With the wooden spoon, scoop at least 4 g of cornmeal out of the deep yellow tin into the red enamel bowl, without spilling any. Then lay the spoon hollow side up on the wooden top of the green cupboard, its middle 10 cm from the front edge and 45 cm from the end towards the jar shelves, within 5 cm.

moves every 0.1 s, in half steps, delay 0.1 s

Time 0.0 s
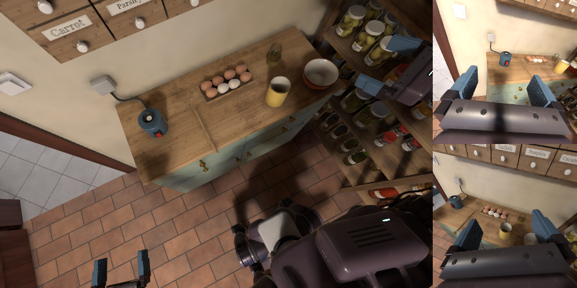C572 R577597330432520570564471571094e691615295 L429632223479507598598500521094e470664105

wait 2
R494502499500498498500
R486504497498496498500
R477506493499494496500
R471510492497490493500
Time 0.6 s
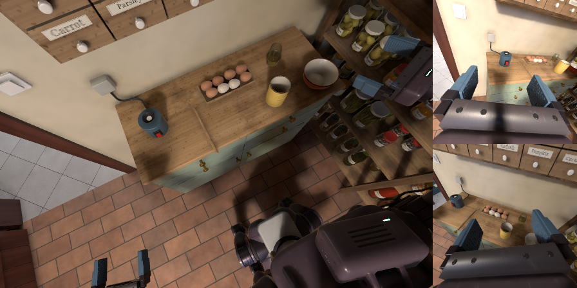C572 R575597329430522568562470573094e690613295 L429632223479507598598500521094e470664105

R465512491498488491500
R461514490496488489500
R460514488496488487500
R460516488496488487500e476456497
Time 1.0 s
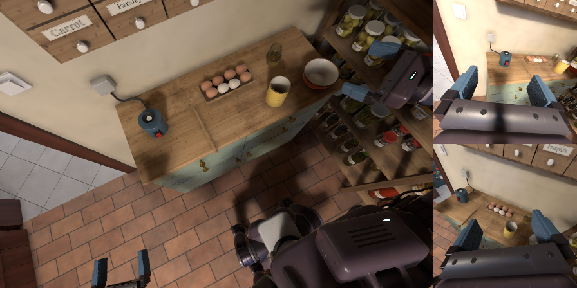C572 R567600327427529562553468578094e686606296 L429632223479507598598500521094e470664105

R463516491496488487500e480448490
R467514493496490487500e477440481
R472512496496492487500e479438473
R482508500498496489500e482442468
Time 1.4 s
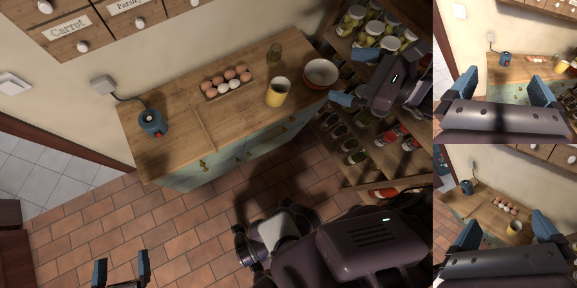C572 R561603325426537556545465582094e682595293 L429632223479507598598500521094e470664105

R491504504498498491500e485446462
R498500510499502494500e486448456
R505494513499504496500e489454451
R513488515498506498500e492460447
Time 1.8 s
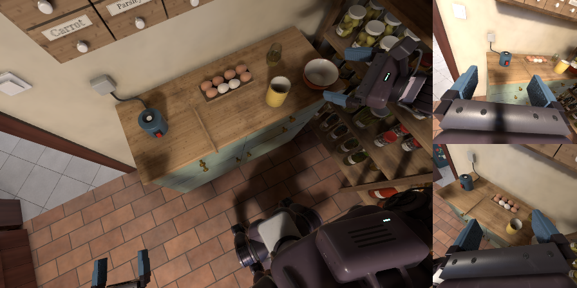C572 R561603327428541556544464582094e679584284 L429633223479507598598500521094e470664105

R520484514500506500500e495464446
R524482515502508502500e497470446
R525480515502508502500e498476449
R525480515502508502500e499482455
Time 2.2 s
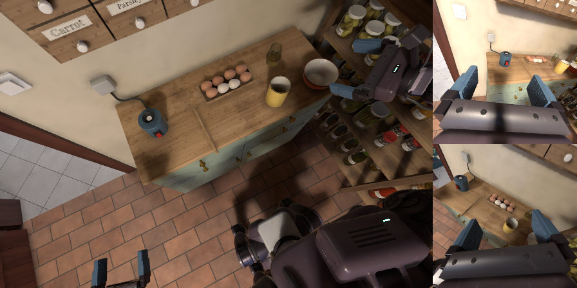C572 R565600330431540560548464580094e679578273 L429632223479507598598500521094e470664105

R522482515501508504500e500486461
R518486510501508504500e500490469
R515488505e500492478
R509492504
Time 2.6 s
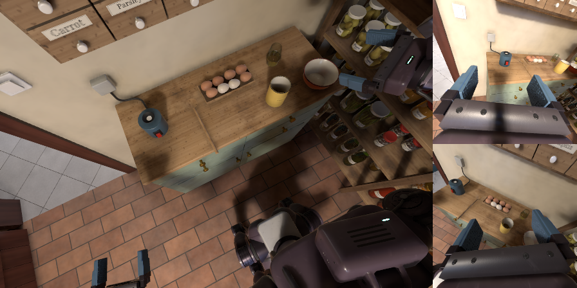C572 R569596333433538563553465577094e679576267 L429632223479507598598500521094e470664105

hold
hold
hold
hold
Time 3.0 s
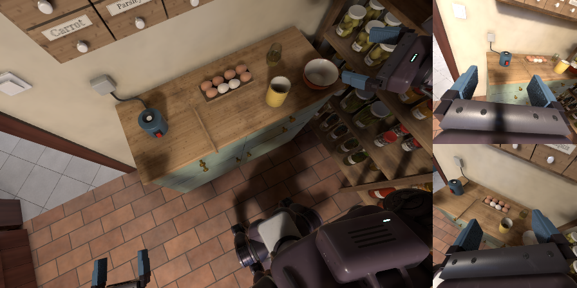C572 R570596333433538564553465577094e679576267 L429632223479507598598500521094e470664105

hold
hold
R500502500 L501506506498502498500
R503500496498496502500e516524520 L501510515496504497497
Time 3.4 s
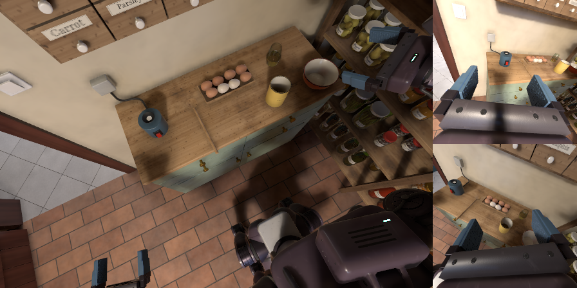C572 R570596333433538564553465577094e679576267 L429633223480507598598499521094e469663105

R505500495496490501500 L503518527493506494500
R505500495494486501500 L506528542487510491492
R506500493492480500500 L509540557484514487500
R505498487491476502500e534570556 L507548565481518482495
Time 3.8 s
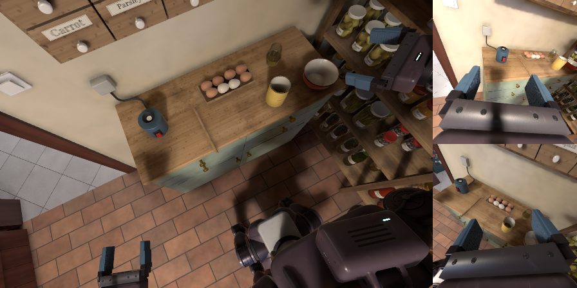C572 R571596332427540556546468583094e685586275 L430638231487516598599495514086e461658108

R507502487489472502500e529574557 L509554575478520479500
R505504487489468502500e520566551 L510558582475522481495
R494506489489468502500 L512560584476522479500
R482508496493472503500 L510560584476522479495
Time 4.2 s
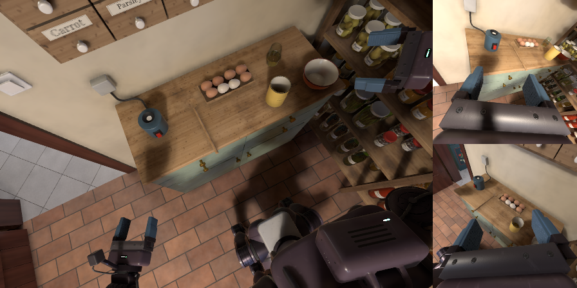C572 R572596329418542539530474592094e689597283 L431648245503530595599483502076e448651116

R468516506497480504500 L510560582474522478500
R456520516501484504500 L510560582473522480495
R442524527505490505500e451586623 L510560582475522481500
R432526533509496506500 L510556580477520481495
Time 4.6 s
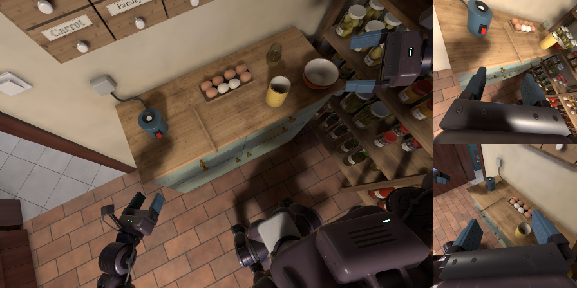C572 R564600330412541526517476596094e686608299 L433660263523544587594468491066e431641134

R438522526511500504500 L506542560483516484500e458450585
R454518517509500504500 L505528538488510489500e475456562
R465512513507502504500 L505520527491508492500
R466512516505502503500 L505520527491506494500
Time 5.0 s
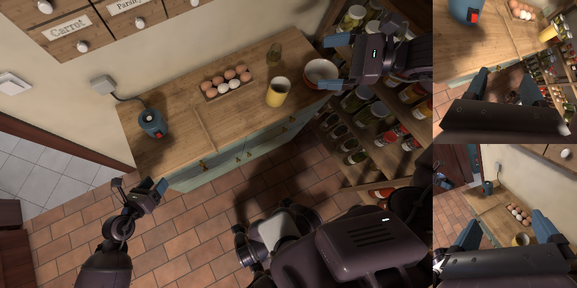C572 R552604335411536528517469594094e673621319 L435669275538550578589456485061e421630154

R464516517505502503500 L502522529491506494497
R466514516505500503500 L503520527491506494500
R473510513505500503500 L506512522493504496500
R475510513505502503500 L505510517
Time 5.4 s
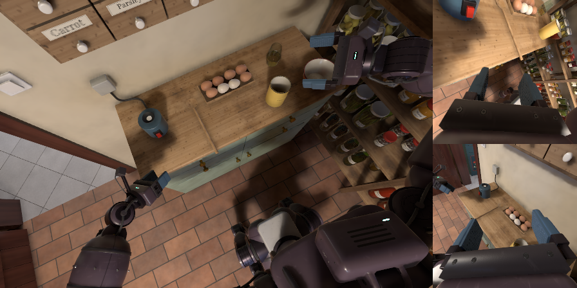C572 R545606339410533530518466592094e666625325 L436672281543553573586452484058e419624164

R475512513 L505512517496500497500
R475512513504502503500 L506514520495500497500
R475510513505502503500 L506512520494502499500
R477512514505502503500 L508512522494502499500
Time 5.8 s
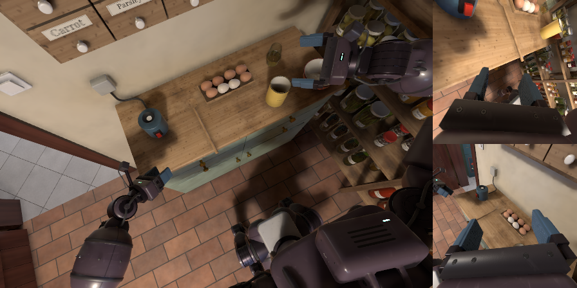C572 R540609341410530532520464591094e661628328 L437675285545555571585450485058e416629168

R471522523507504506500 L518516532492498500500e487546532
R462538535508506510500 L534522546491492506500e485546544
R471548543507508514500 L545518550491486513500
R490546541505510515500 L547510542493482515500
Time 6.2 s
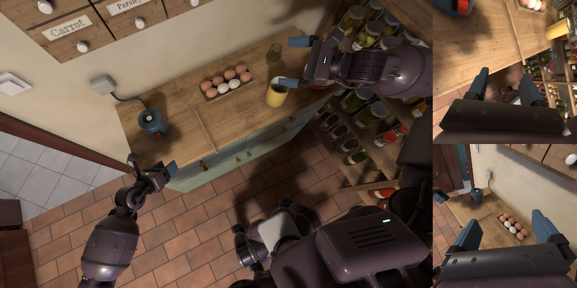C572 R533614346410524535524461589094e657633331 L442679292542560569587451490058e414636173

R509542535503512517500 L548500534494480517500
R522546531500512518500 L549502530496478520500
R531556537498514520500 L548506534496478520500
R545562542498516522500 L551506539498476522500
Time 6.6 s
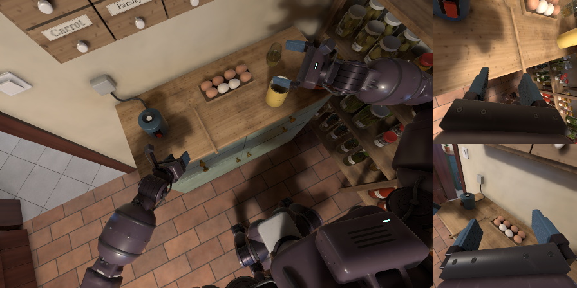C572 R536625354411511544537464586094e660648330 L453680300521568570593464506058e412641187

R557566542497518526500 L557502540497474524500e502562592
R562576539493518523500e529626449 L561500543497470526500e510562612
R558586536490516520500e512648439 L563500543495470525500
R553594529485516513500e497652434 L559502542495472525500
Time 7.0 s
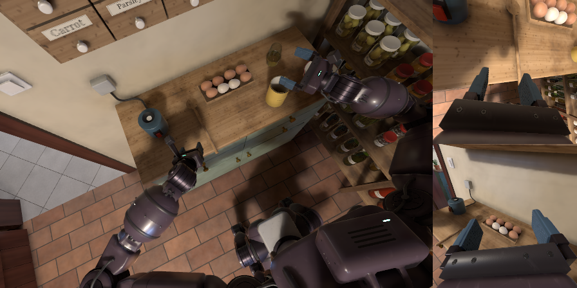C572 R546637361415500552550474582094e665664323 L464680308499571570595479523058e412650201

R547596522482514509500e497624432 L556502538495474524500e536530626
R540598512477512502500 L549500530498476522500e537516609
R532602504474508497500 L542498525498480518500e537510589
R525600499473506493500 L529502516498486512500
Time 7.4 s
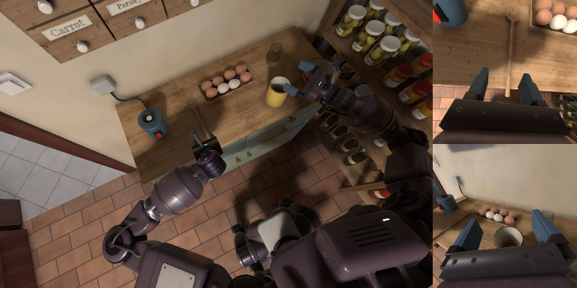C572 R556659365420506560559489580094e668690308 L476680315473571565591496541058e420658231

R519592498475504491500 L518502514496492507500
R515576497479504492500 L509502506
R513562496481502494500 L505502503500498502500
R509546496487502495500
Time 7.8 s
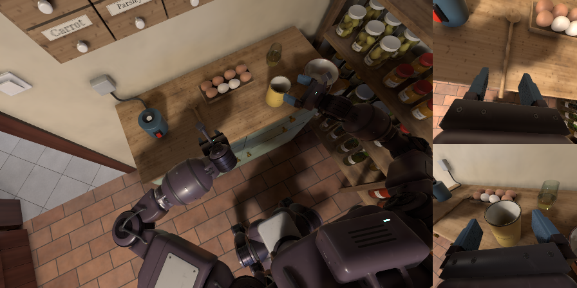C572 R559675364422520560561498580094e671693302 L479681317468571563589500545058e423659237

R507530497491502496500 L500500500
R502516498
hold
hold
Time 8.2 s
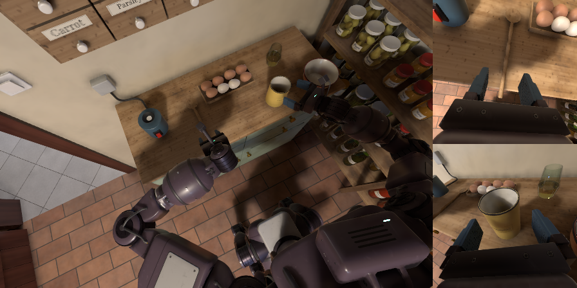C572 R560680364423524560561500579094e671694301 L479681317468571563589500545058e423659237

hold
R498504502 L497506504500502500497
R493508503502500502500 L496514509500502500493
R487516504504500503500e488516498 L494526517
R482522507505500505500 L493536525500500500488
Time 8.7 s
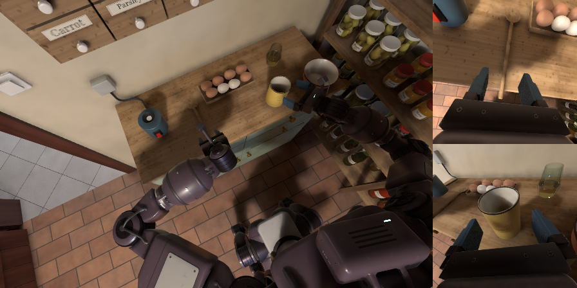C572 R560680364423523560561500579094e671695301 L478682318469571563590500544058e423660236

R475526511505500505500 L492546531500502500500
R471526514503500505500e460540496 L489550534500502500496
R469518520503500505500 L489550534500502500500
R469514520 L490546531500502500497
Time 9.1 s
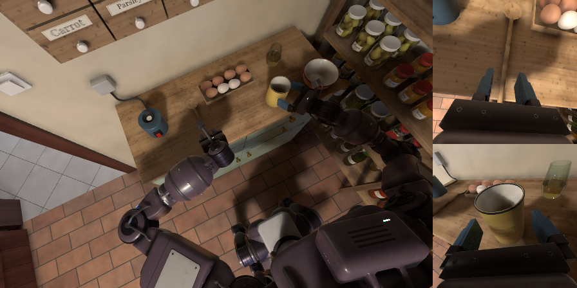C572 R554686367422518560561500579094e663702300 L476692325469571563590500544042e426666238

R473508521 L493536523
R476504518 L495530515
R483502513 L496522509
R490502508 L496518507500500500497
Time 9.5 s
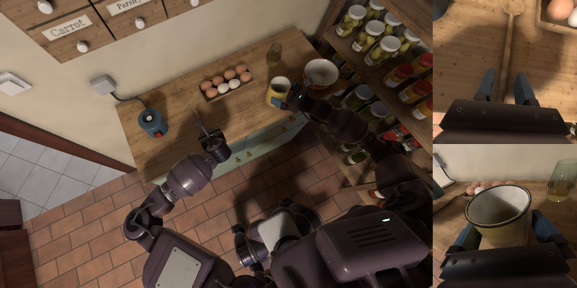C572 R549687370422517560561500579094e658704302 L475699329470571564590500543039e427668238

L499512504e500498502
L499512504
hold
R498502502500500500478 L497512504500500500464
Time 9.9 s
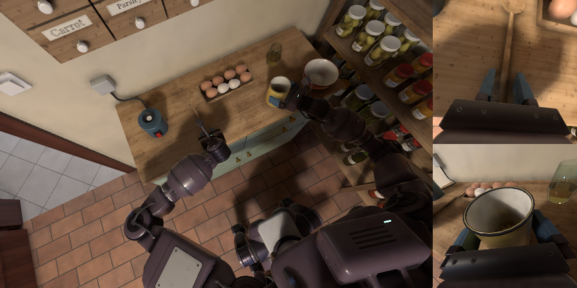C572 R548687371422517560561500579094e657704303 L475700330470571564590500543036e427668238

hold
hold
L497512504498500500500
hold
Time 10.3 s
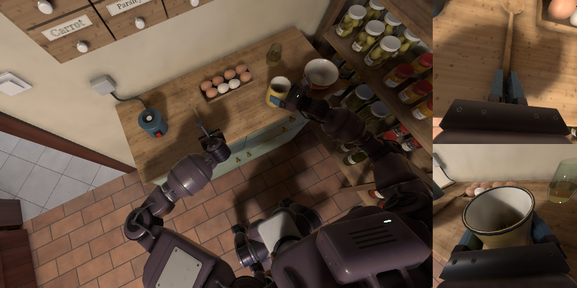C572 R548687371422517560561500579080e657704303 L475700330470570564590500543011e427668238

hold
hold
hold
hold
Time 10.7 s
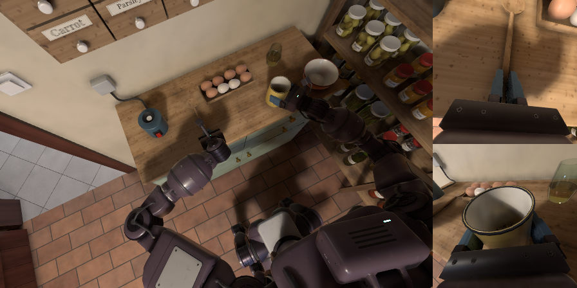C572 R548687371422517560561500579080e657704303 L474700330470570564590500543011e427668238

hold
R499498504
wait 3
R498494502 L498506502
R498488502 L498496502500500500500
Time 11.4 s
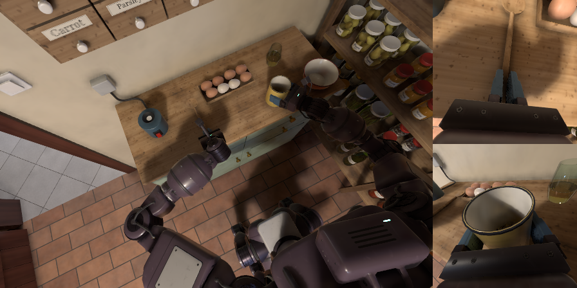C572 R548687371422517560561500579080e657704303 L474700330470570564590500543011e427668238

R498476502500500498500 L498478502502500502500
R500468500503498496500 L500458502505500503500
R500464500508496491500 L502444498507502504500
R496474501511494484500 L503444495505504503500
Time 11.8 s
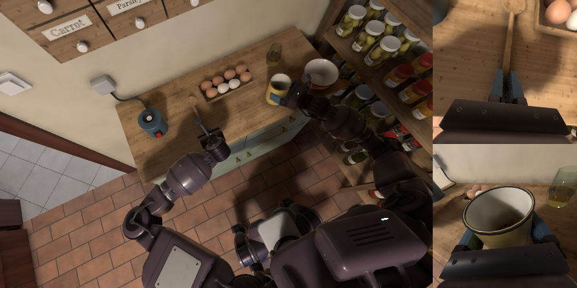C572 R547683372422518560561499579080e657702306 L474696330469569565590500543011e426667239

R491480504515492478500e515444538 L508446489499510504500
R491488504518488473500e519438538 L514450482493518503500
R495490505518488471500e517436536 L521452476489526502500
R493494503518488471500e512440533 L522458470485530501500
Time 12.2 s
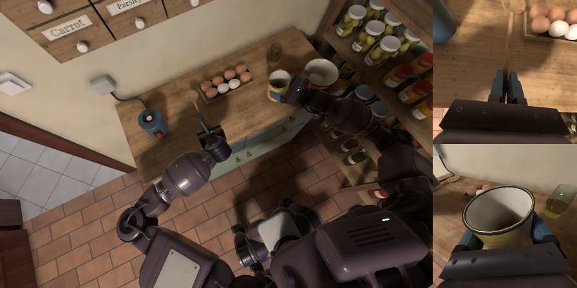C572 R546678372421523557553479582079e660689314 L476683328474569568594503534011e423658237

R493494503520488471500 L524458472483532503500
R495496503520488471500 L526458475483534503500
R497498504520490471500 L526458481483536503500
R497498504520490469500 L526460483483536503500
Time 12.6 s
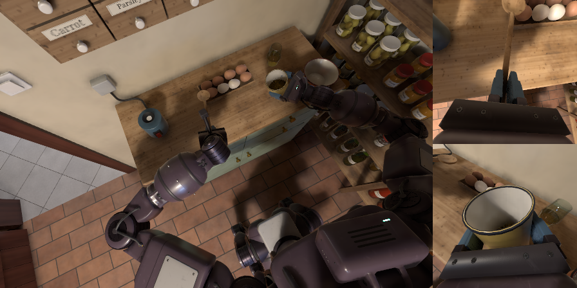C572 R545677373423531555541458581079e662678320 L482674322488576564599507510011e421650236

R497498504518488469500 L525458487484534501500
R497498504518488471500 L526456491484534501500
R497500504520488471500e498452520 L526458495483534503500
R499502504520488471500 L527458499483534503500
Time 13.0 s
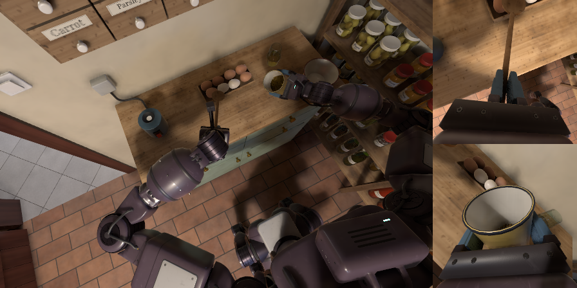C572 R545677374425538555526442577079e662671323 L486667320501582557599508488011e421644237

R501502506520488469500 L528458502483534503500
R503504505518488469500 L530458504483534503500
R503504505518490471500 L531460508483534503500e521468537
R505504505520490471500 L534460513483534503500
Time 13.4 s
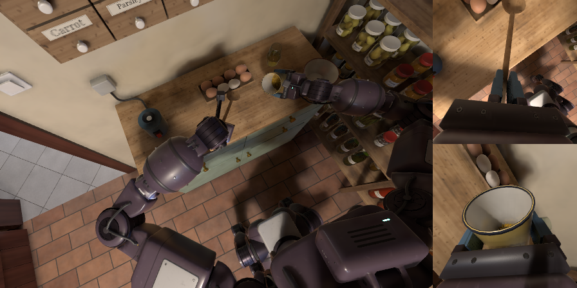C572 R545678375430545555506427568079e661663326 L492658320512588545593507463011e424638242

R505504505518490473500 L535462517483534503500
R505504505515490476500 L537464520484532501500
R503504505511494484500 L538476524487526502500
R502502502508496491500 L539490530491518502500
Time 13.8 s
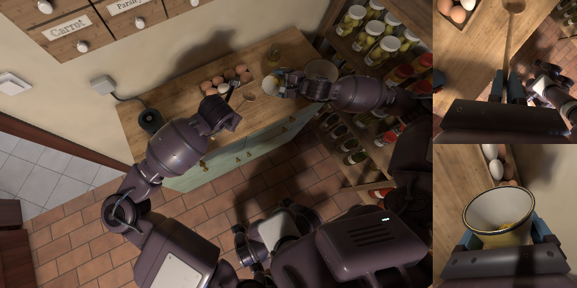C572 R546679376435551556488420558079e660658328 L499650323520593531581502441011e429633251

R502502500503498495500 L540506537493510503500
L539514540496506501500
L538520542498502502500
L536524542
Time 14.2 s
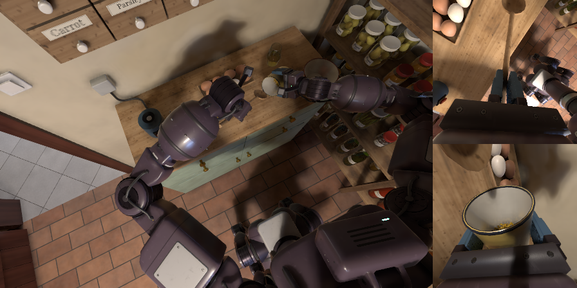C572 R546679377436552557483419555079e660657329 L508650331521595523574500433011e440633263

L535522538500500502500
L530520533500500502500
L522512525
L513510515
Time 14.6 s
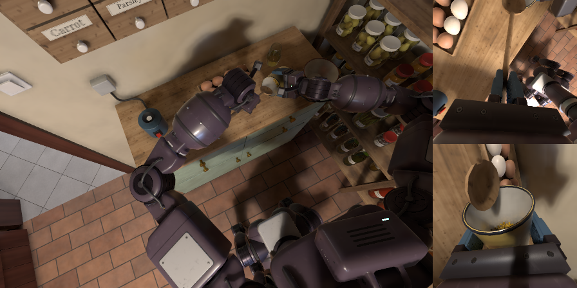C572 R546679377436552557483419555079e660657329 L515655339520596522574500433011e446634269

L505504507
hold
hold
L500500498
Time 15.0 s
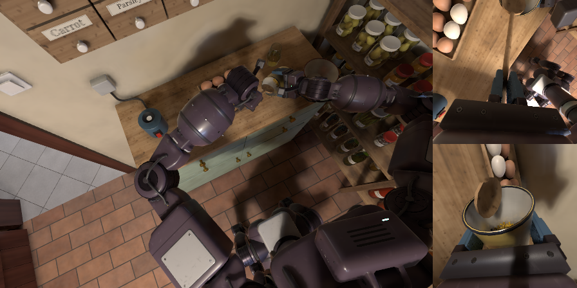C572 R546679377436552557483419555079e660657329 L516656340520596522574500433011e447634270

hold
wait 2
R500500498
hold
hold
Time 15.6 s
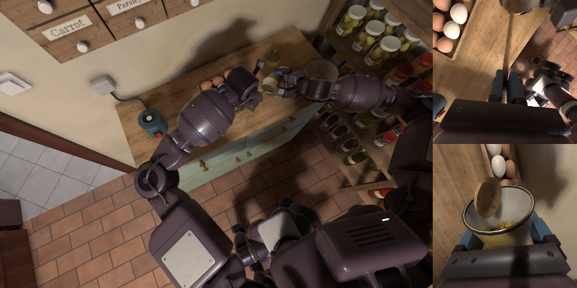C572 R546679377436552557483419555079e660657329 L516656340520595522574500433011e447634270

hold
L508498500498500502500
L518494502495500505500
L524490511490500508500
L526486522487500512500
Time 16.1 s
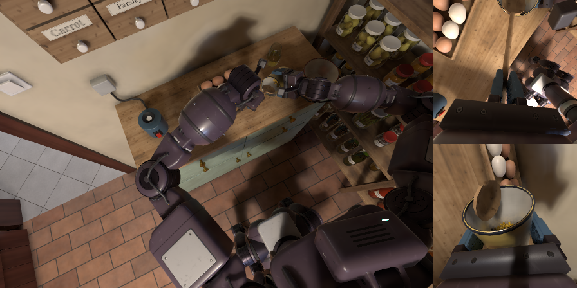C572 R546679377436552557483419555079e660657328 L518655340518596520574500433011e449633271

L530482533483500515500
L535482538480500518500
L537484540482500519500
L533488537485500515500
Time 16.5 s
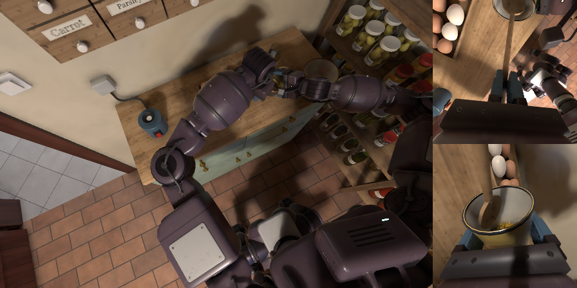C572 R546679377436552557483419555079e660657329 L525652347507600507574499433011e467626281

L530492533489500512500
L527498530492500509500
L523502527494500507500
L520504522
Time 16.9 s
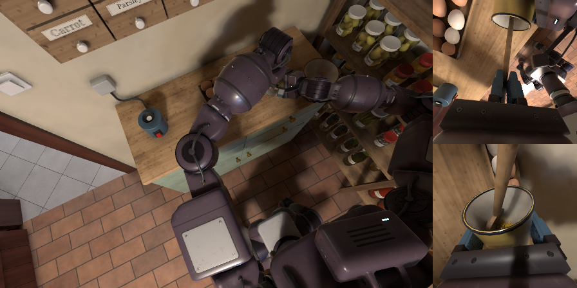C572 R546679377436552557483419555079e660657328 L530651353500600499574500433011e478623285

L517506518
L515506515
R500498500502500498500 L512508513
L508508510502500498500
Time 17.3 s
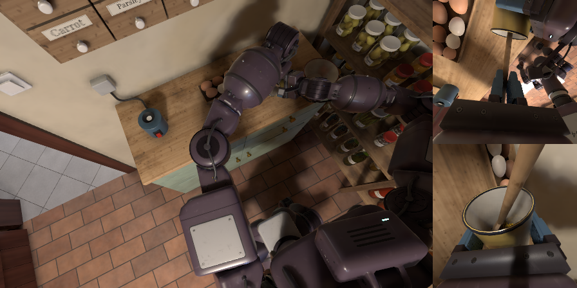C572 R546679377436552557483419555079e660657329 L534652357498600498574500433011e487622288

R500498500505500495500 L503510505507500495500
R500498500507500493500 L498512500510500492500
R498498498510500492500 L493516493513500488500
R500498498510500490500 L490520488515500485500
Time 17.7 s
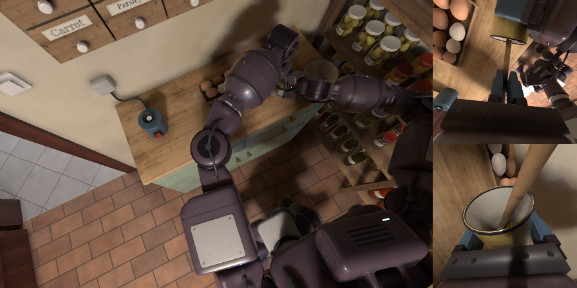C572 R547679377438552559481417553079e659657329 L535654358500600501574501433011e485624287

R500498500512500490500 L487522485518500483500
R500496500510500490500 L487524485518500481500
R500498498508500491500 L487526485518500481500
R500496500507500493500 L489526485520500482500
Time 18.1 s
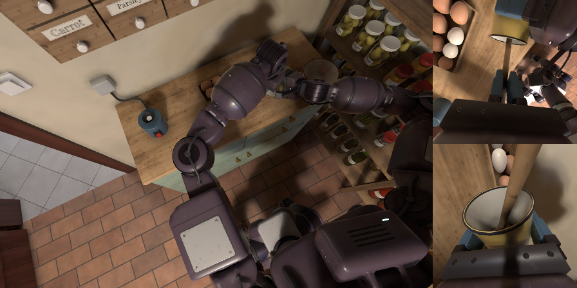C572 R547679377442551563474415546079e658656329 L532659355513598515575500433011e468631283

R500496500 L487528485520500482500
R498494500 L487528485520502482500
R500494498 L489524485522502482500
R500494498 L491520486521502486500
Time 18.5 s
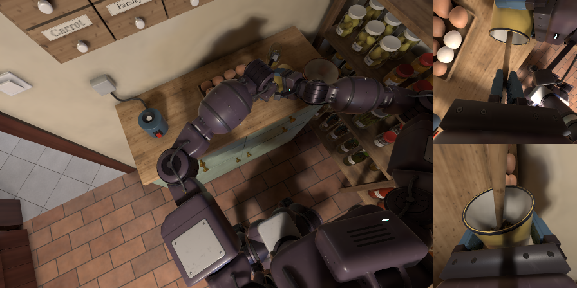C572 R547678377443551564473414543079e658656330 L530664352523594526575500433011e459638278

R500494500 L490512488522504494500
R500494500 L490504488522506500500
R500492500 L490494490521506506500
R500492500498500502500 L490490488518506510500
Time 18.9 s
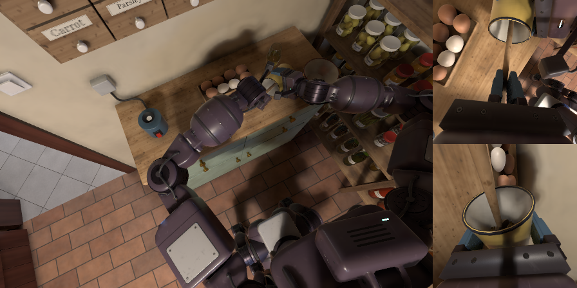C572 R546677377443551564473414544079e658656330 L527667350528587541573509432011e450643272

R500492500 L492490490511504504500
R502496500498500502500e502490498 L492498490505500495500
R500496500500500502500e502490498 L493502494495496483500
R500494500500500502500e502494500 L495504495489494473500
